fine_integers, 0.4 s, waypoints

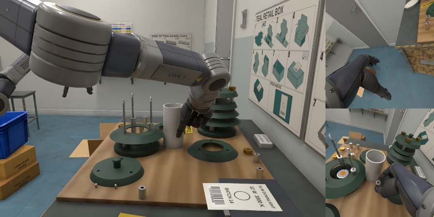R 521 -321 83, -21 35 -92, 86 51 0, 3, tips 15 33 124, 16 58 125, 7 44 69, -10 40 61, -21 39 55. L 435 273 119, 0 0 -100, -100 0 0, 96, tips 15 12 123, 21 -106 124, 4 -106 125, -13 -107 122, -28 -104 102. Base. Camera 67 -813 321, 60 76 -25, 79 -62 0
52140,-32085,8295,-13632,-24073,-2865,255,1506,3320,12407,1616,5786,12548,653,4363,6884,-977,3996,6057,-2070,3918,5511,43529,27280,11900,22209,-22213,-36,9600,1501,1198,12309,2112,-10566,12423,400,-10620,12530,-1257,-10690,12154,-2817,-10436,10222,0,0,0

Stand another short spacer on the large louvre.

50705,-30817,17644,-13612,-24041,-2890,0,1683,4397,12090,1796,4585,12140,655,4367,6499,-975,4093,5675,-2105,4020,5249,43510,27289,11893,22209,-22212,-16,9600,1501,1198,12309,2112,-10566,12423,400,-10620,12530,-1257,-10690,12154,-2817,-10436,10223,12,3,0
